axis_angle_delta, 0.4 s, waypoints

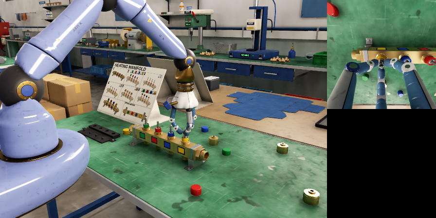R 541 -134 119, 0 0 -100, 50 86 0, 15, tips 0 -16 145, 14 7 146, -13 7 146. Base. Camera -203 -758 506, 68 67 -30, 69 -72 -3

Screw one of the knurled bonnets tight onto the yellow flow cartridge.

position: 0.0 0.0 3.7; rotation: 0.06 0.99 -0.12 0.1; gripper: 5.2; thumb: 0.0 -1.8 0.1; index: 1.6 0.9 0.1; middle: -1.6 1.1 0.1
base: 0.0 0.0 0.0
